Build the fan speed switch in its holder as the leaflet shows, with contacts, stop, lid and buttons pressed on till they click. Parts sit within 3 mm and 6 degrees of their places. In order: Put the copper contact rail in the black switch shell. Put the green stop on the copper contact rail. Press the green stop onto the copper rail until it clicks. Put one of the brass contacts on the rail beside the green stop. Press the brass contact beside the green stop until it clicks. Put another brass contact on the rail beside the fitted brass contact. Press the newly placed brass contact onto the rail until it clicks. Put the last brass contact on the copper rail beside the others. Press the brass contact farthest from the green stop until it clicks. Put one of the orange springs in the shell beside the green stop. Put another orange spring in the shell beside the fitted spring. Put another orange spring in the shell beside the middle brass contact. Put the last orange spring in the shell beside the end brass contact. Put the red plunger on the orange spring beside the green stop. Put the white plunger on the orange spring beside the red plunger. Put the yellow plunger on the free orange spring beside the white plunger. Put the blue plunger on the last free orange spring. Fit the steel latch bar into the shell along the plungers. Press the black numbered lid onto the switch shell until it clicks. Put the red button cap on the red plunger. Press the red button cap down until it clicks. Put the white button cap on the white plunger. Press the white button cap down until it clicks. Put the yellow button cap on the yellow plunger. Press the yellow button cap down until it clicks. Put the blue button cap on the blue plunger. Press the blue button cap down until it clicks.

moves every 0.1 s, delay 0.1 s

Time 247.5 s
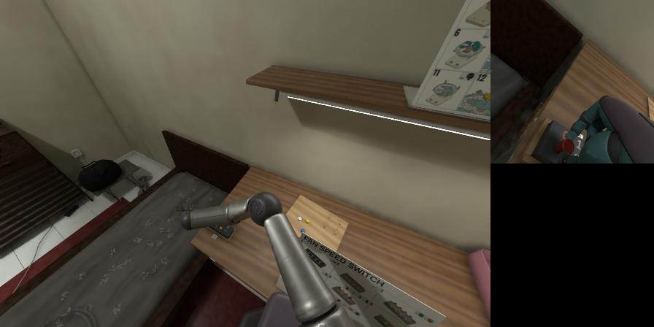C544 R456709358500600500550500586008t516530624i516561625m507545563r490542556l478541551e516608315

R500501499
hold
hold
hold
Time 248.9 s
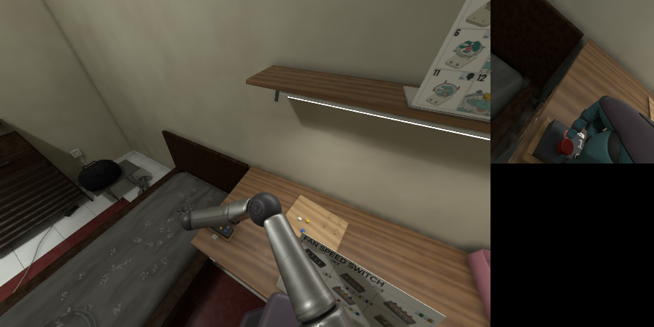C544 R456709358500600500550500586015t515526624i516566626m507544564r490542556l478541551e516608315

Rm500500506r500499505l501498504
Rl501499505
R501497499i499500499m499500502r500500502
R501490499m499500502r500500502
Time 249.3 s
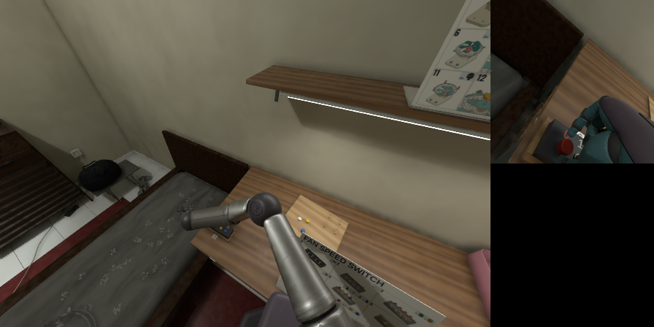C544 R456709358500600500550500586016t515526624i516568626m507544570r491540562l479539557e516608315

R499484496m500500502l500500502
R496486489m500500502r500500502
R493492483m500500502
R492498482m500500502r499500502
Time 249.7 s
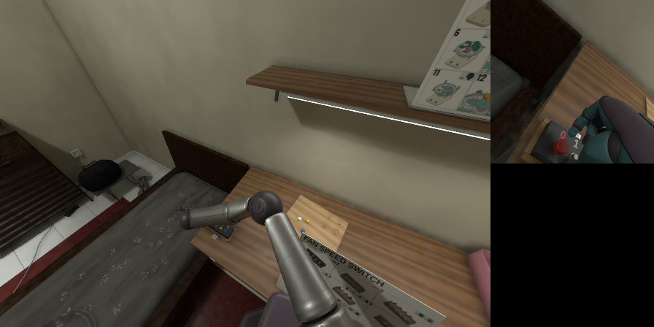C544 R455706357500600500550500586016t515526624i515568625m506544572r491540564l479539560e517606315

R494500486
R497503492m500500501r500500501
R499505496
R501508499
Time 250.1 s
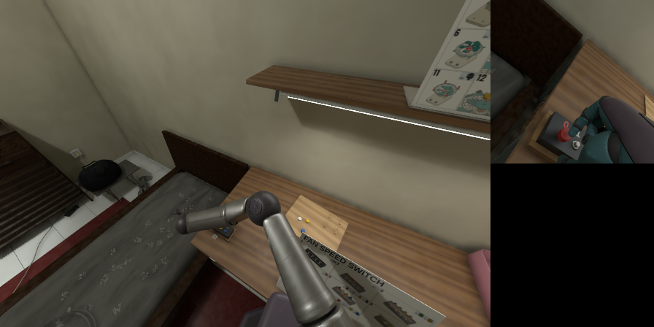C544 R454706353500600500550500586016t515526624i515569625m506544574r490540566l479539560e515605314

R501509500
R501511500i500500501
R501513500
R501512499
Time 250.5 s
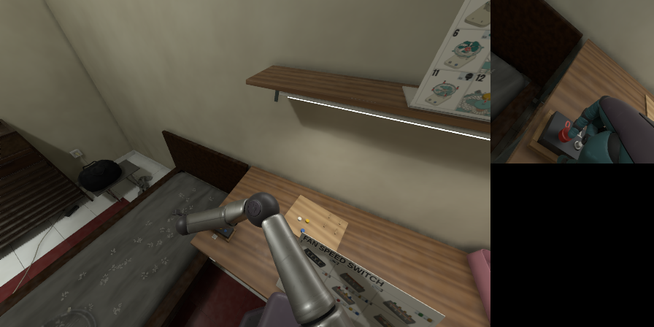C544 R453708354500600502550499586014t515526624i515565624m506544574r490540566l479539560e514607314

Ri500504502
Ri500506502
Ri500508502
Ri499509502
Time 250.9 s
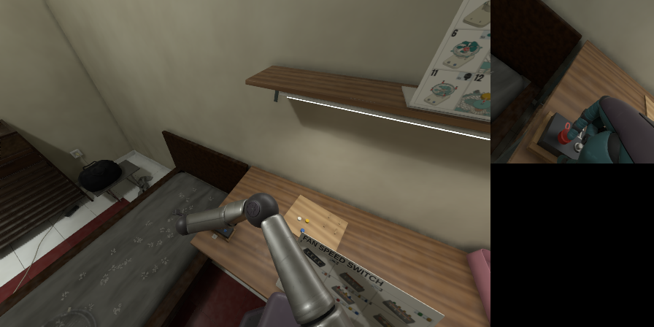C544 R453708355500600502550498586013t515526624i516564624m506544574r490540566l479539560e513607315

Ri499509502
Ri499510503
Ri499510503
R501503497i500511503
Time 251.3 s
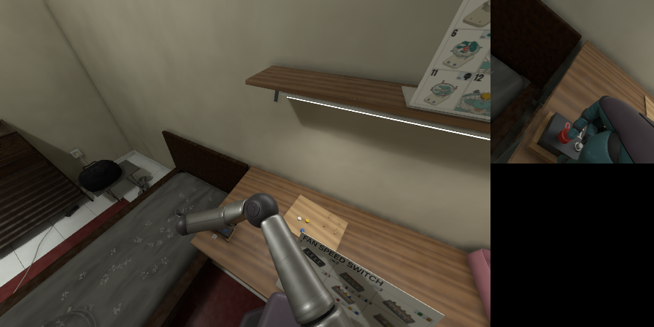C544 R453707355500600503550498586014t515526624i515565625m506544574r490540566l479539560e513607315

R503493497t500499500i500512502
R516485500497502500500i500512501
R535480504498505500500
R555482508499509501500i500497499
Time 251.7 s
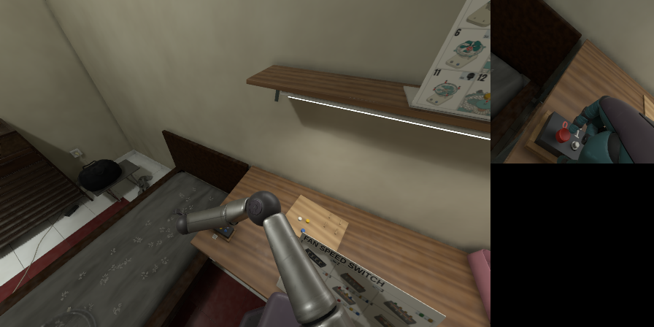C544 R456705354500600500551499586021t515525624i515577627m506544574r490540566l479539560e516605314

R570490511500512501500i500493499
R579496514500513500500i500493499
R582499515500514500500
R583499515500515499500i500498500
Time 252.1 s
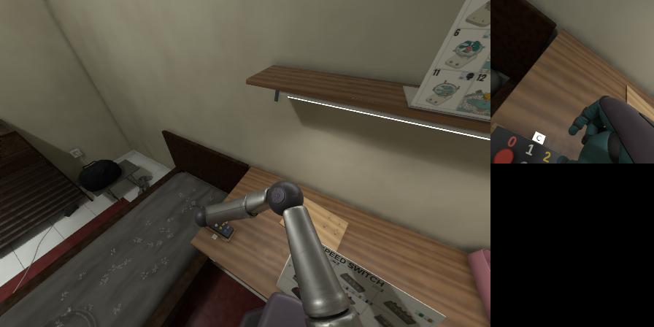C544 R481702359500600500563500577018t515524624i515571625m506544574r490540566l479539560e534596318

R583499515500515499500
R582499515500515500500
R582499516500515500500
R583499516500515500500
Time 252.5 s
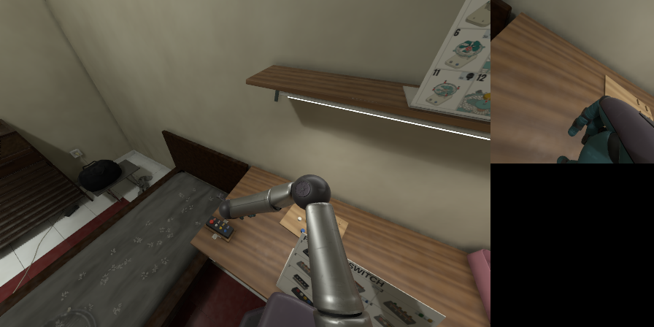C544 R508702364500600500576500565018t515525624i515570626m506544574r490540566l479539560e550591318

R583500516500515500500e548496495
R583500514500515500500
R583500513500515499500
R583499512500514499500
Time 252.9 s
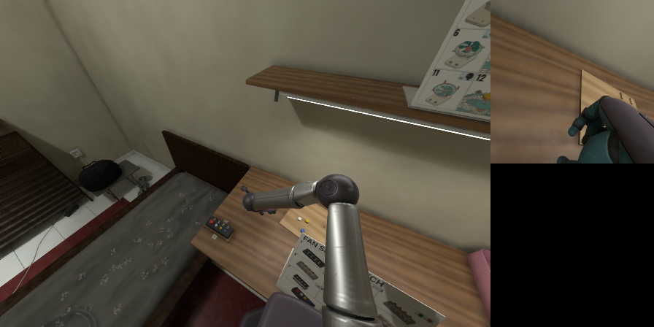C544 R532702369500600500585500553017t515525624i515570626m506544574r490540566l479539560e562590317

R583499511500514500500
R582499507500514500500
R578499503500514500500
R568502493500513500500
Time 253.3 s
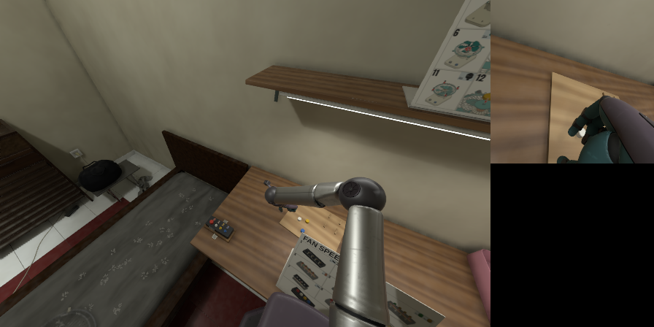C544 R559702373500600500592500539017t515525624i515570626m506544574r490540566l479539560e576589313

R556506483500511500500
R539513479500509500500
R525520482500508499500
R513522488500506499500
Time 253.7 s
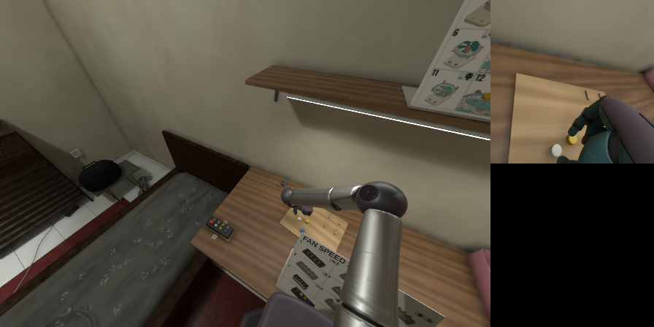C544 R578706368500600500597500526017t515525624i515570626m506544574r490540566l479539560e586589309

R505520494500504500500
R502512497
R501506498
hold
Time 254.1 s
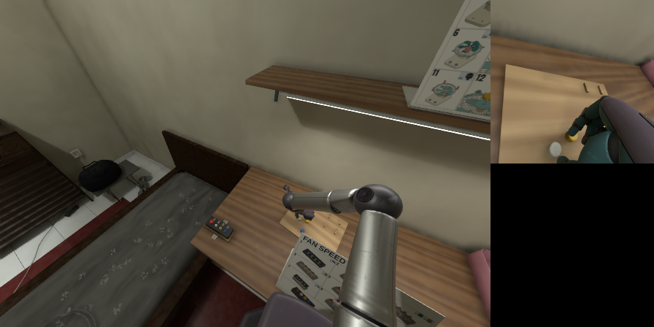C544 R579711367500600500598500522017t515525624i515570626m506544574r490540566l479539560e586593310

hold
hold
R500506500
R499512502
R499517502
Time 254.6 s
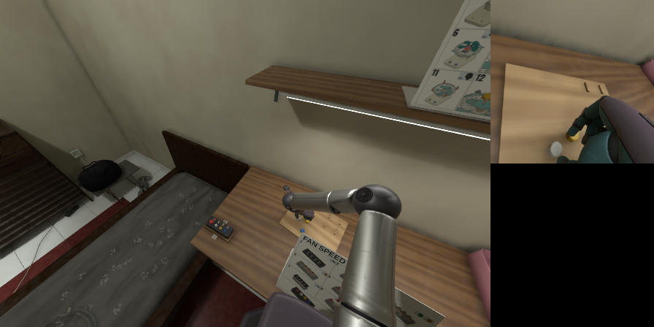C544 R579712367500600500598500522017t515525624i515570626m506544574r490540566l479539560e586593310

R500517502
R500514500
R500510500
R500506499
